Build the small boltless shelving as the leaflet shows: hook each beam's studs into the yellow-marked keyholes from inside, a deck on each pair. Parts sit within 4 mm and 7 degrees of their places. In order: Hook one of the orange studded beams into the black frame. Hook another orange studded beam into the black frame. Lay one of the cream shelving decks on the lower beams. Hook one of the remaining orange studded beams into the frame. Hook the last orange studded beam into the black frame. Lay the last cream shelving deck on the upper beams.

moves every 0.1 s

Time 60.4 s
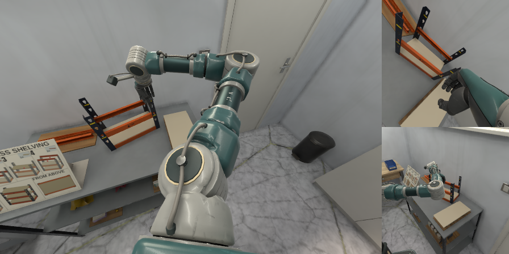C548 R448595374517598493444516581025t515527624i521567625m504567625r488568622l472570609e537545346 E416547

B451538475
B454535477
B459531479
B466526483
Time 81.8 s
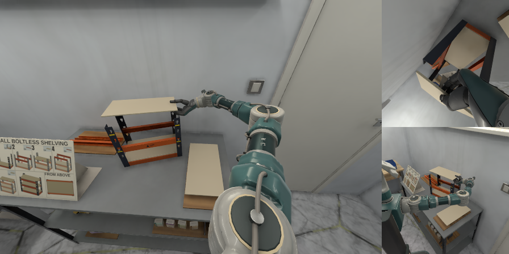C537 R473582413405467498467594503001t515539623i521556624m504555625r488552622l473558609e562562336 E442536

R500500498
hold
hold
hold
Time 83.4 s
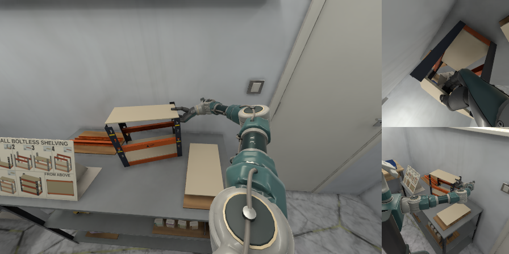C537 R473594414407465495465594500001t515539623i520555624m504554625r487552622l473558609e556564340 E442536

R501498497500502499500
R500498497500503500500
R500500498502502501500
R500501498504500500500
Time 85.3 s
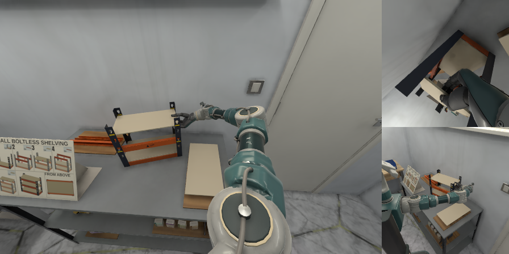C537 R472607414405470493469595508001t515539623i520555624m504554625r487552622l473558609e554565340 E442536

R500538497
R501537497501500501500
R500530497
R500522497
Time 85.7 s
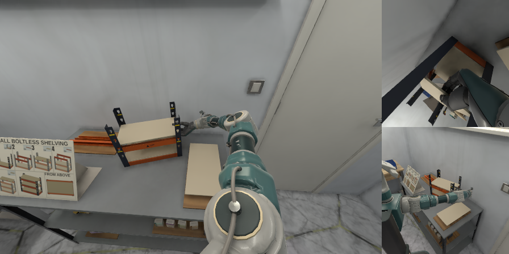C537 R472623414405470493469595508001t515539623i520555624m504554625r487552622l473558609e546572342 E442536

R500515497500500500500
R500510497500500498500
R500504497501500497500
R500500497501500497500
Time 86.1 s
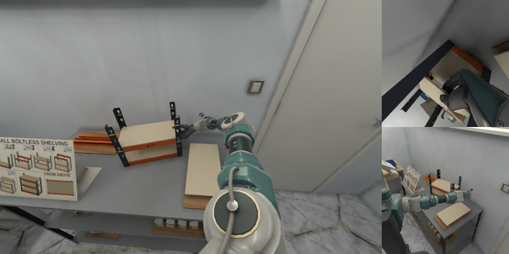C537 R472627414404474492473596510001t515539623i520555624m504554625r487551622l473558609e544574343 E442536

hold
R500499498500500499500
hold
hold
R500498497
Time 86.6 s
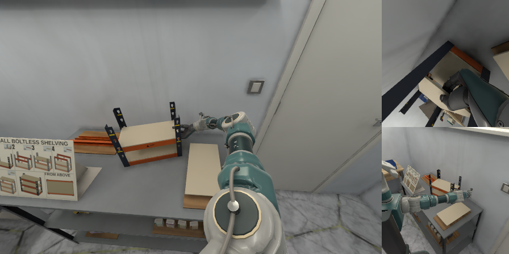C537 R472628414403476493475596510001t515539623i520555624m504554625r487551622l473558609e545573343 E442536

R500498497500500500500
hold
hold
R500498499
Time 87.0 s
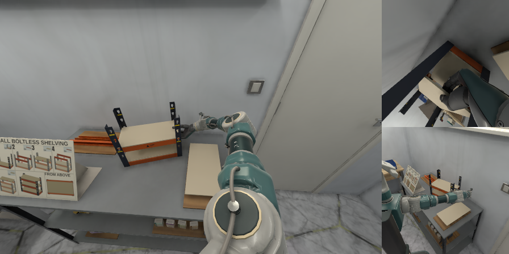C537 R472628414403476493475596510001t515539623i520555624m504554625r487551622l473558609e545573343 E442536

R501498500500500500500t499524489i500493497m501487492r501497499
Rt499508497i500498499m500495497r500499500e492501502
Rt500499500i500501500m499500500r500501500
Rt500499500i500501500m499501500r500502500l500502500
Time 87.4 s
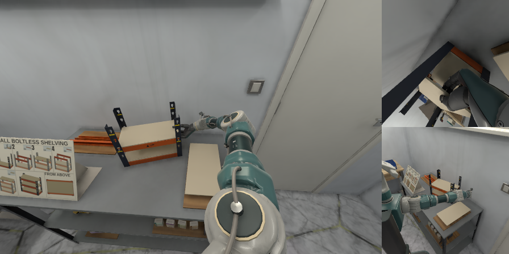C537 R472627414403476493476596510004t515537624i520557624m504555625r487552622l473558609e544572343 E442536

Rt500499500i500502500m500502500r500502500l500503500
Rt500498500i500502500m500502500r500503500l500504500
Rt500494500i500506500m500507500r500507500l500506500
Rt500490500i500511500m501510499r500513500l500508500
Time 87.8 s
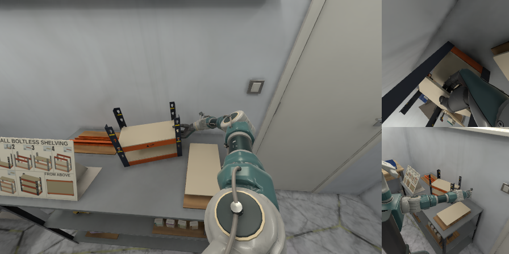C537 R472627414403476493475596510012t515533624i520562624m504560625r487558622l473564609e544572343 E442536

Ri501510501m500511500l500507500
Rt500495501i501504501m500506501r500508500
Rm500502501
Ri500498500
hold
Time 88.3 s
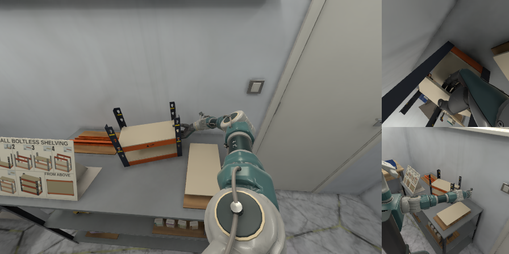C537 R472627414403476493475596510026t515526625i521567625m504568625r487568622l473569609e544573343 E442536

hold
R502499498
R510499498
R519499499
R525499500
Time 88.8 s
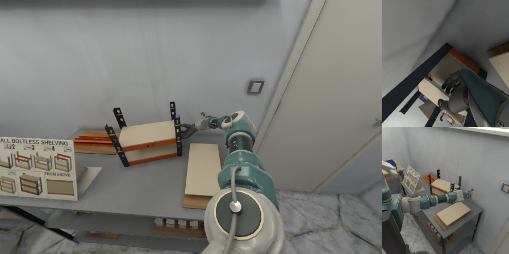C537 R476628414403476493475596510026t515526625i521567625m504568625r487568622l473569609e545573343 E442536

R526499499
R526498494
R525495490
R520482490
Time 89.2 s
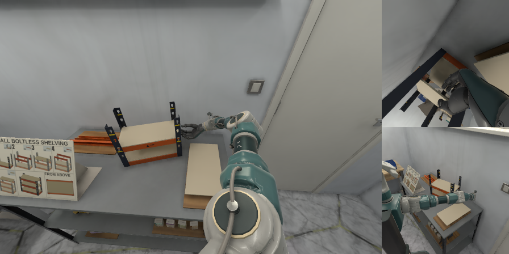C537 R487627413403476493475596510026t515526625i521567625m504568625r487568622l473569609e550571341 E442536

R512467493
R505453496
R501445497
R499441497
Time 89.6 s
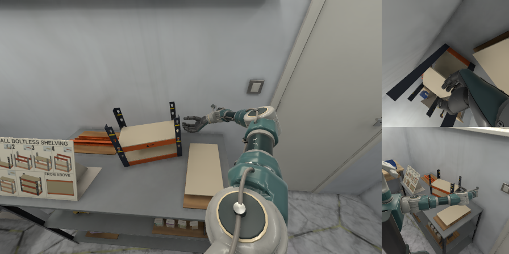C537 R490609412403476493476596510026t515526625i521567625m504568625r487568622l473569609e562563336 E442536

R499441498
R500444498
R500450498
R500462498
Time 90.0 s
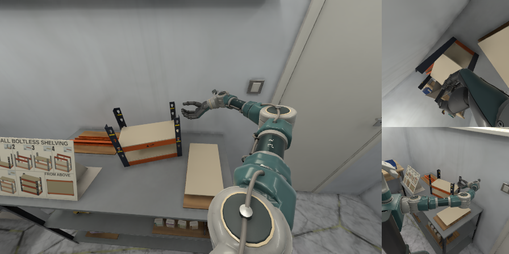C537 R490585412403477493476597510026t515526625i521567625m504568625r487568622l473569609e569560332 E442536

R500475499
R499487499
R499495498
hold
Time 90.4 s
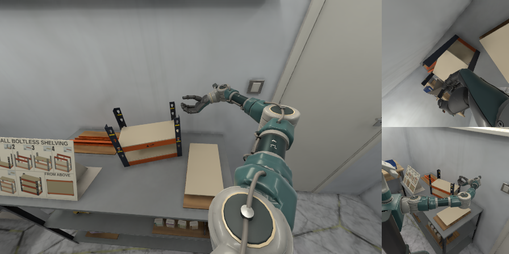C537 R490578412403476493476596510026t515526625i521567625m504568625r487568622l473569609e569560332 E442536

hold
hold
R500495498e498498503
R500486498e497491502
R500478498e497485502
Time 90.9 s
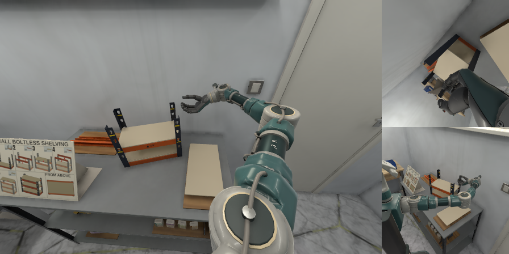C537 R490577412403476493475596510026t515526625i521567625m504568625r487568622l473569609e569560332 E442536

R500477498e497484502
R500481498e497485502
R500484498e497485502
R500484498e497485502
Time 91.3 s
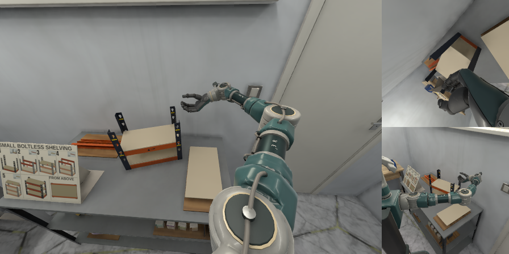C537 R490576412403476493476596510026t515526625i521567625m504568625r487568622l473569609e569560332 E442536

R500484498e497485502
R500485498e497485503
R500490498e497486502
hold
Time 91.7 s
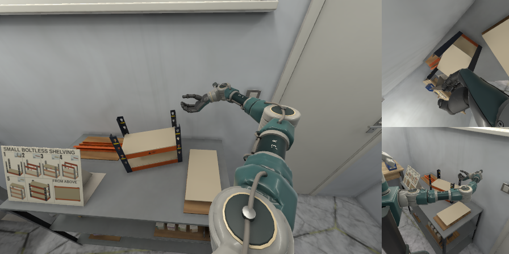C537 R490577412403476493476596510026t515526625i521567625m504568625r487568622l473569609e569560332 E442536

R500500498499500500500
hold
hold
R492496491498505502500t500499500l499501500
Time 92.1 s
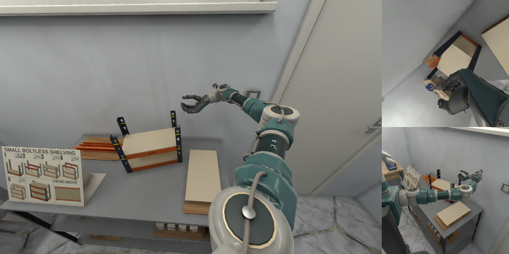C537 R490578412403476493476597509026t515526625i521567625m504568625r487568622l473569609e569560332 E442536

R483492483494511505500t500495500i500505500m500504500r500504500l499505500
R477489474489516508500
R475487469486520511500e526497477
R478487467483522514500i500501500
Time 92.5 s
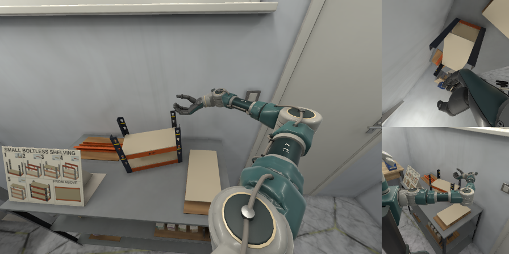C537 R481574404408466518466594502035t515522625i521572625m504572625r487572622l472574609e579558323 E442536

R483486469481522516500
R490488473480522517500
R495489478480521518500
R501491485480519517500
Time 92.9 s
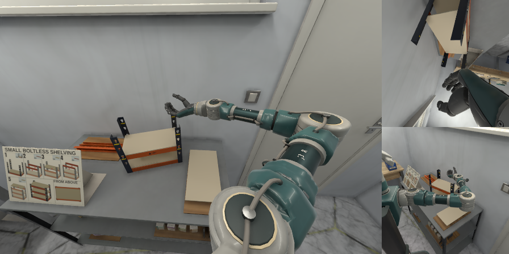C537 R477568394431456557442581491035t515522625i521572625m504572626r487572622l472574609e587557315 E442536

R506494491481518517500
R510496497481519517500
R513498501480520518500
R516502506480520518500
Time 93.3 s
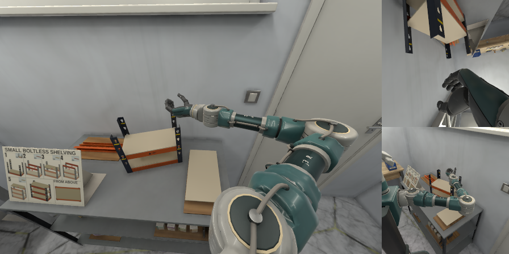C537 R482567394462464585420560490035t515522625i521572625m504572626r487572622l472574609e589561312 E442536

R518504510480521518500
R520506514480521518500
R521508515480521519500
R522510517481522519500
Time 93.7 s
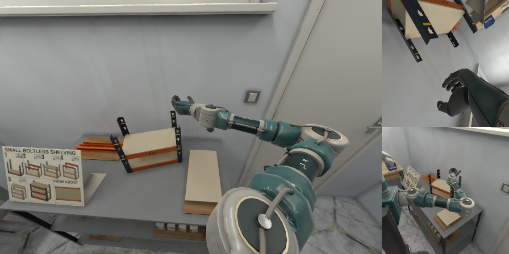C537 R493570401499487599406533503035t515522625i521572625m504572626r487572622l472574609e588567313 E442536

R521511518481522518500
R521511519482521517500
R520512518484520517500
R520513517484521518500
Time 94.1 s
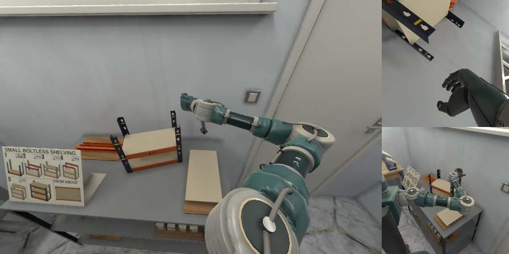C537 R503577409529518594404511527035t515522625i521572625m504572626r487572622l472574609e584568318 E442536

R519513517483523518500
R517513516483523518500
R515513515483523518500
R514512513483523518500
